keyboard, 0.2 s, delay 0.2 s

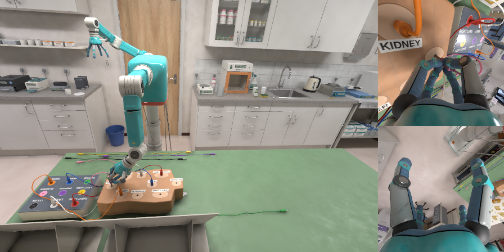R -683 177 1420, 1 100 0, 9 0 -100, 126, tips 0 -73 123, 72 0 123, 0 72 123, -72 0 123. L -342 653 635, -62 78 -7, -41 -39 -82, 3, tips 0 13 120, 5 0 122, 0 -3 121, -14 0 122. Base. Camera 1625, 2 47 88, 100 -5 0

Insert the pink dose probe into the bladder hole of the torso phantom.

L> d1 f8 x3
